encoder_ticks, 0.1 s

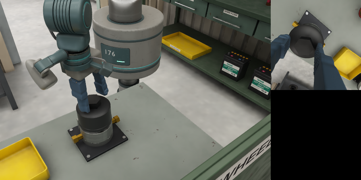R joints -13 41 90 0 50 115, 622 138 150, -1 0 -100, 98 -21 -1, 60. Torso joints 258. Base. Camera 998 423 567, -73 -28 -62, -36 93 1
1899,2514,3067,2049,2614,3354,60,258,0,0,2048

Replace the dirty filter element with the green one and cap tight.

1906,2507,3083,2052,2605,3536,60,258,0,0,2048
